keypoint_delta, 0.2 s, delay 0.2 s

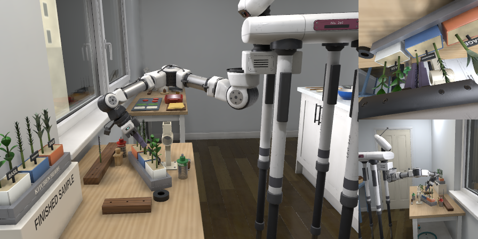R -159 400 1141, 56 82 11, -20 0 98, 4. Base. Camera 539, -1 25 97, 100 3 0

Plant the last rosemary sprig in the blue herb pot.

R505507495503499503498499511
